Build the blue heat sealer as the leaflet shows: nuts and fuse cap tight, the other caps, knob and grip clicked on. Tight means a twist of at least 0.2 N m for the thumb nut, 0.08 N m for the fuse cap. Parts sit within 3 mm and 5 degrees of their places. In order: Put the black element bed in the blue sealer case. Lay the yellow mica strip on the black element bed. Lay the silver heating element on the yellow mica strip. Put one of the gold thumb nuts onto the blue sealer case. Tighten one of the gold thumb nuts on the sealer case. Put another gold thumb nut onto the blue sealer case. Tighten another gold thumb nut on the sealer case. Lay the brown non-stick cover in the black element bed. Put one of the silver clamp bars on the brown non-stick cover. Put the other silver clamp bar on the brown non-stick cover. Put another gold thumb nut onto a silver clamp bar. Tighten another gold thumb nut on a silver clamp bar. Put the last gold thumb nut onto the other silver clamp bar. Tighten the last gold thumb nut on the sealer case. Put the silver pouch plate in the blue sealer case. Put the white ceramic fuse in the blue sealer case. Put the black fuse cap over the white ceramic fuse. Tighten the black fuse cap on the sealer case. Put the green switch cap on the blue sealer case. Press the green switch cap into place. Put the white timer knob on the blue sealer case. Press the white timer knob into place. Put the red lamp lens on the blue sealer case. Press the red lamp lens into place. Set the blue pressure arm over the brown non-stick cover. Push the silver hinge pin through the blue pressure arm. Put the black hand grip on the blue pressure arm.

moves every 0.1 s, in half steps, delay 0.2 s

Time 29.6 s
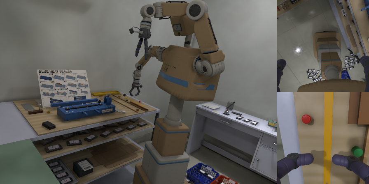C514 R509635717500600500424500435028t500477630i500522631e534515702 L506517524500600500465500594126t500575646i500426647e566451503

R490550493500494500500
R498532495
R503516497
hold
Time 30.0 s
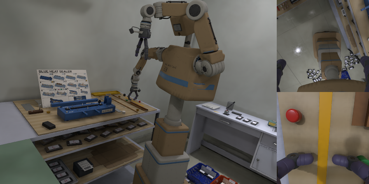C514 R506646716501600499427500432028t500477630i500522631e524523698 L505517524500600500465500594126t500575646i500426647e566451503

Rt500500501
hold
hold
Rt500504501i500496501
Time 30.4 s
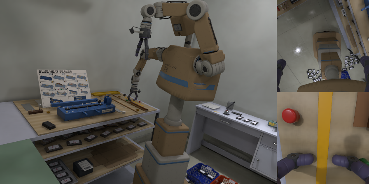C514 R506646716500600500427500432027t500478629i500522630e523524698 L506517524500600500465500594126t500575646i500426647e566451504

hold
R502500499i500496501
Rt500503501i500496501
R502500499i500496501
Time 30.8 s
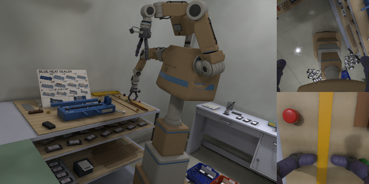C514 R507646716500600500427500432021t500481629i500519630e523524698 L506517524500600500465500594126t500575646i500426647e566451504

Ri500496501
Rt500502501i500496501
Rt500503501i500496501
Ri500496501
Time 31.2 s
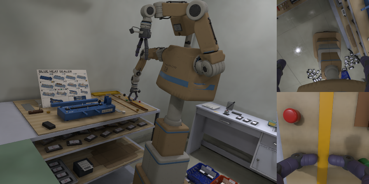C514 R507646716500600500427500432015t500484629i500515630e523524698 L506517524500600500465500594126t500575646i500426647e566451504

Rt500498500i500500501
Rt500501499i500496498
Rt500504497i500492495
Rt500507497i500489495
hold
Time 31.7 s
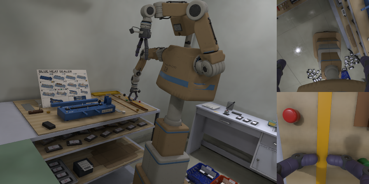C514 R506646716500600500427500432013t500484629i500513630e523524698 L506517524500600500465500594126t500575646i500426647e566451504

Rt500507497i500489495
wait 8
R504494498
R504482498
R504460498
R500436496t500508496i500488494e541456519
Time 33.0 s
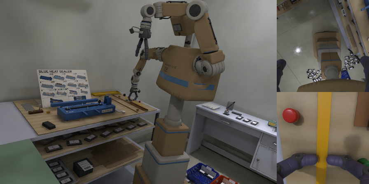C514 R507646716500600500427500432012t500484630i500513630e524523699 L506517524500600500465500594126t500575646i500426647e566451504

R495408485500496500500e555444519 Le496498500
R488392473500488500500
R475392454500478500500
R463404436499470498500
